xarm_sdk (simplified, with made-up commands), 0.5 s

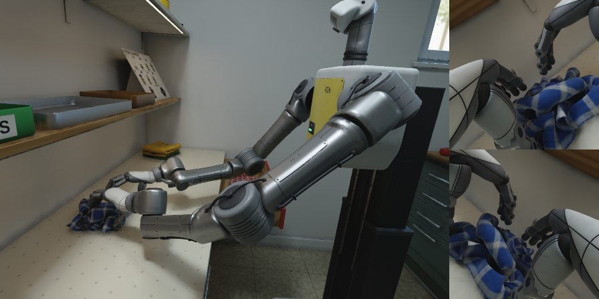R 805 -87 854, 54 23 -81, 74 33 59, 86, tips 10 0 134, 25 102 136, 6 102 135, -11 103 132. L 812 16 854, 54 -22 -81, -75 31 -59, 87, tips 10 1 134, 25 -103 136, 7 -102 136, -12 -104 131. Base. Camera 439 786 1313, -2 -97 -26, -100 0 7
right.set_servo_cartesian([804.7, -86.9, 854.0, 143.7, 0.3, 113.8])
right.set_gripper_position(708)
right.move_thumb(10.3, -0.3, 133.5)
right.move_index(24.7, 102.2, 135.5)
right.move_middle(6.2, 102.2, 135.0)
right.move_ring(-11.3, 102.8, 131.6)
left.set_servo_cartesian([812.1, 16.3, 854.2, -143.9, 0.1, -112.4])
left.set_gripper_position(713)
left.move_thumb(10.2, 0.8, 133.6)
left.move_index(25.1, -102.6, 135.8)
left.move_middle(6.6, -102.3, 135.5)
left.move_ring(-11.8, -103.7, 130.9)
base.move(0.0, 0.0, 0.0)

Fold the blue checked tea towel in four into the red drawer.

right.set_servo_cartesian([806.0, -86.5, 847.1, 143.8, 0.2, 113.7])
right.set_gripper_position(712)
right.move_thumb(9.9, -0.8, 133.2)
right.move_index(24.6, 102.4, 135.5)
right.move_middle(6.2, 102.4, 135.0)
right.move_ring(-11.2, 103.0, 131.6)
left.set_servo_cartesian([812.7, 16.1, 845.4, -143.9, 0.1, -112.5])
left.set_gripper_position(714)
left.move_thumb(10.0, 0.3, 133.5)
left.move_index(25.0, -101.9, 135.7)
left.move_middle(6.6, -102.4, 135.6)
base.move(0.1, 0.1, 0.0)
